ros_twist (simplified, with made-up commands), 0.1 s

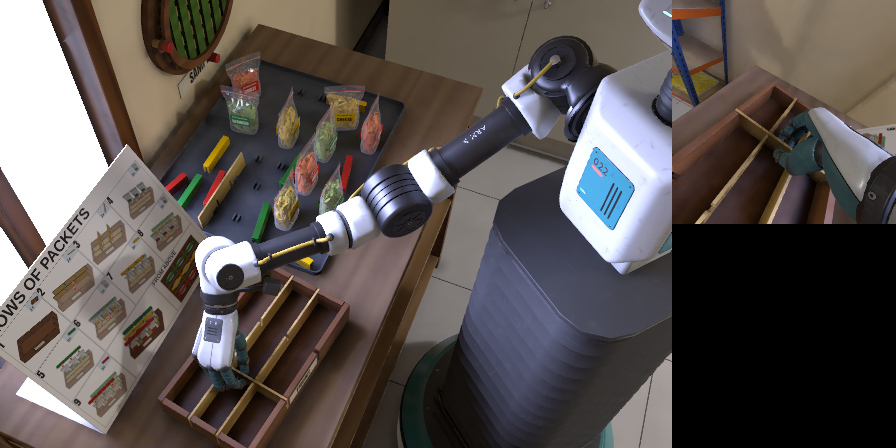R 628 -150 846, -17 21 -96, 72 69 2, 5, tips 18 40 123, 23 62 124, 4 58 120, -10 40 67, -22 39 60. Base. Camera 721 389 2044, -27 -51 -82, -89 46 0

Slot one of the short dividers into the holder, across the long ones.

twist: {linear: {x: -0.001, y: 0.003, z: 0.062}, angular: {x: 0.00, y: 0.00, z: 0.00}}
gripper: {position: 0.030}
thumb: {thumb_x: -0.005, thumb_y: -0.015, thumb_z: 0.001}
index: {index_x: 0.000, index_y: 0.000, index_z: 0.000}
middle: {middle_x: 0.005, middle_y: 0.007, middle_z: 0.012}
ring: {ring_x: 0.000, ring_y: 0.000, ring_z: 0.000}
little: {little_x: 0.000, little_y: 0.000, little_z: 0.000}
cmd_vel: {linear: {x: 0.000, y: 0.000}, angular: {z: 0.00}}
